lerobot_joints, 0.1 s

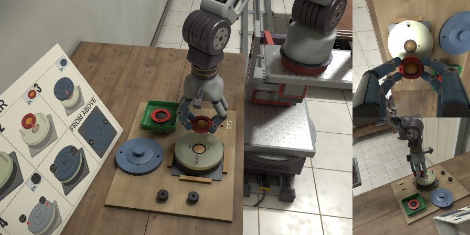R joints 36 29 104 1 47 56, 743 -318 109, 1 1 -100, -6 -100 -1, 40, tips 19 -28 146, 18 28 146, -18 29 146, -18 -29 146. Torso joints 351. Base. Camera 1399 -283 720, -73 -11 -67, -15 99 0
{"j1.pos": 36.2, "j2.pos": 28.7, "j3.pos": 103.7, "j4.pos": 1.0, "j5.pos": 47.5, "j6.pos": 56.4, "grip.pos": 32, "thumb_x.pos": 19.1, "thumb_y.pos": -27.8, "thumb_z.pos": 146.2, "index_x.pos": 18.4, "index_y.pos": 28.4, "index_z.pos": 146.1, "middle_x.pos": -18.4, "middle_y.pos": 29.0, "middle_z.pos": 146.4, "ring_x.pos": -18.4, "ring_y.pos": -28.6, "ring_z.pos": 146.3, "t1.pos": 351.1, "forward.pos": 0.0, "left.pos": 0.0, "turn_left.pos": 0.0}

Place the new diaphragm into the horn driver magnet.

{"j1.pos": 35.2, "j2.pos": 30.2, "j3.pos": 101.0, "j4.pos": 0.4, "j5.pos": 49.2, "j6.pos": 55.3, "grip.pos": 20, "thumb_x.pos": 17.9, "thumb_y.pos": -13.4, "thumb_z.pos": 142.0, "index_x.pos": 18.4, "index_y.pos": 7.2, "index_z.pos": 139.8, "middle_x.pos": -18.4, "middle_y.pos": 5.7, "middle_z.pos": 139.1, "ring_x.pos": -18.4, "ring_y.pos": -7.2, "ring_z.pos": 139.7, "t1.pos": 351.1, "forward.pos": 0.0, "left.pos": 0.0, "turn_left.pos": 0.0}
